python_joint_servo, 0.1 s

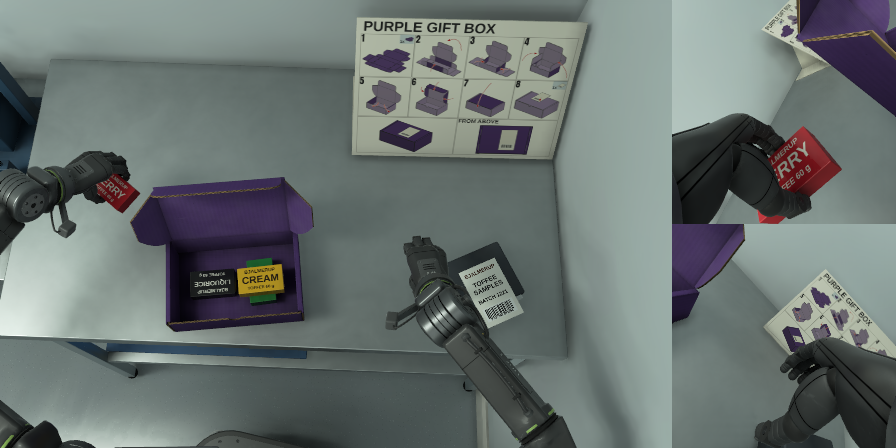R joints 120 66 -115 118 74 -50 40, 528 -225 998, 13 4 -99, 93 34 14, 59, tips 13 3 104, 18 75 105, 3 75 105, -10 76 102, -23 77 91. L joints 117 73 -115 96 107 -44 -13, 568 344 991, 16 -8 -98, -85 50 -18, 45, tips 13 -7 105, 17 -65 105, 3 -65 105, -10 -64 102, -23 -65 92. Torso joints 643. Base. Camera 166 -161 2160, 34 7 -94, 22 -98 1
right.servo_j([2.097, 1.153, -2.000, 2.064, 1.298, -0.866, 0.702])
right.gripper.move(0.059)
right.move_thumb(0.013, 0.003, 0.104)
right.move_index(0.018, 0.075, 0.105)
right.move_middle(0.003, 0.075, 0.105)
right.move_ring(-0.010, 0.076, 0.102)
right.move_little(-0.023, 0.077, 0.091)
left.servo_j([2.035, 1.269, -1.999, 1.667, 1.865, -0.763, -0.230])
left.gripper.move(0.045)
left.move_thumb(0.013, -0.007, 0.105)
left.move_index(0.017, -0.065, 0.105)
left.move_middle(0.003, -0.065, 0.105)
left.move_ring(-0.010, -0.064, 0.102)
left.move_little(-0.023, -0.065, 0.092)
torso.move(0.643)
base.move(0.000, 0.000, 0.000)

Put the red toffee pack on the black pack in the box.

right.servo_j([2.100, 1.154, -1.998, 2.069, 1.296, -0.870, 0.706])
right.gripper.move(0.060)
left.servo_j([2.039, 1.274, -1.999, 1.673, 1.862, -0.765, -0.227])
left.gripper.move(0.030)
left.move_thumb(0.013, -0.030, 0.101)
left.move_index(0.017, -0.051, 0.103)
left.move_middle(0.004, -0.059, 0.104)
left.move_ring(-0.010, -0.061, 0.102)
base.move(-0.003, -0.002, 0.010)
